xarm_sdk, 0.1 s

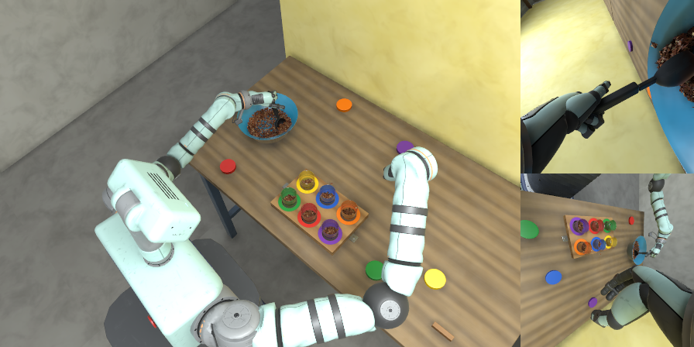R 617 -215 328, 61 -20 -77, -23 88 -41, 26, tips 13 20 104, 17 59 105, 4 59 105. L 668 380 166, 84 30 -45, -46 84 -30, 0, tips 55 -80 67, 19 -34 51, 4 -35 46. Base. Camera 58 -500 1292, 26 49 -83, 76 -63 -13
right.set_servo_cartesian([616.6, -214.5, 328.2, -151.6, 29.5, -150.4])
right.set_gripper_position(279)
right.move_thumb(12.6, 20.0, 104.2)
right.move_index(17.3, 58.9, 105.2)
right.move_middle(3.9, 59.1, 104.8)
left.set_servo_cartesian([667.9, 380.4, 165.8, -146.3, 57.2, -122.2])
left.set_gripper_position(0)
left.move_thumb(55.4, -80.3, 66.5)
left.move_index(18.9, -33.9, 50.7)
left.move_middle(4.3, -35.3, 46.0)
base.move(0.0, 0.0, 0.0)

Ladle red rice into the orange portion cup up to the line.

right.set_servo_cartesian([616.7, -215.0, 328.2, -151.7, 29.5, -150.4])
right.set_gripper_position(274)
right.move_thumb(12.2, 20.1, 104.6)
right.move_middle(3.9, 58.9, 104.8)
left.set_servo_cartesian([670.0, 370.6, 189.1, -154.2, 61.1, -129.0])
left.move_thumb(54.3, -80.3, 67.4)
left.move_index(19.5, -35.7, 47.7)
left.move_middle(4.4, -39.2, 44.1)
base.move(0.1, 0.1, 0.0)
